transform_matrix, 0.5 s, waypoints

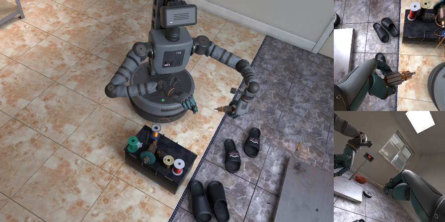R 463 10 473, 67 43 -60, 48 35 80, 0, tips 17 44 125, 26 50 125, 7 48 126, -10 43 56, -22 42 51. L 430 262 380, -61 -6 -79, -78 18 59, 35, tips 14 -22 124, 24 -73 125, 6 -71 126, -10 -43 56, -22 -42 51. Camera 1254 -508 1595, -57 26 -78, 29 95 11
right matrix: -0.560 0.484 0.673 0.463 0.828 0.353 0.435 0.010 -0.028 0.801 -0.598 0.473; gripper: 0.000; thumb: 0.017 0.044 0.125; index: 0.026 0.050 0.125; middle: 0.007 0.048 0.126; ring: -0.010 0.043 0.056; little: -0.022 0.042 0.051
left matrix: -0.112 -0.784 -0.611 0.430 -0.982 0.183 -0.055 0.262 0.155 0.593 -0.790 0.380; gripper: 0.035; thumb: 0.014 -0.022 0.124; index: 0.024 -0.073 0.125; middle: 0.006 -0.071 0.126; ring: -0.010 -0.043 0.056; little: -0.022 -0.042 0.051

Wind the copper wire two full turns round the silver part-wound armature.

right matrix: -0.757 0.215 0.617 0.476 0.638 0.449 0.626 0.006 -0.142 0.868 -0.477 0.480; thumb: 0.016 0.057 0.121; index: 0.022 0.042 0.122; middle: 0.006 0.042 0.123; ring: -0.010 0.042 0.056; little: -0.022 0.041 0.051
left matrix: -0.115 -0.725 -0.679 0.379 -0.982 0.186 -0.031 0.209 0.149 0.663 -0.733 0.357; gripper: 0.020; thumb: 0.017 -0.053 0.114; index: 0.022 -0.055 0.120; middle: 0.006 -0.057 0.121; ring: -0.011 -0.043 0.056; little: -0.021 -0.041 0.052
